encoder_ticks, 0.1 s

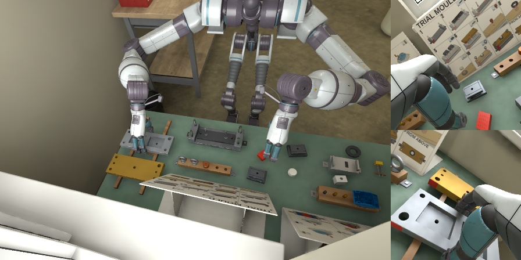R joints 85 62 -42 106 54 -73 35, 792 -386 39, 1 0 -100, 100 1 1, 91, tips 22 3 154, 34 114 154, 9 114 155. L joints 101 45 -50 114 51 -93 50, 775 174 139, 0 -1 -100, -100 5 0, 56, tips 21 -20 153, 33 -96 155, 9 -97 154. Torso joints 276. Base. Camera 1256 88 925, -52 -24 -82, -26 96 -11
3017,2758,1566,3260,2668,1218,2444,91,22,3,154,34,114,154,9,114,155,3201,2564,1474,3344,2627,990,2615,56,21,-20,153,33,-96,155,9,-97,154,276,0,0,2048

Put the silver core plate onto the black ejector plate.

3022,2758,1568,3262,2671,1212,2444,76,23,30,153,33,98,155,8,100,154,3201,2565,1474,3345,2627,990,2615,56,21,-20,153,33,-96,155,9,-97,154,276,0,0,2048
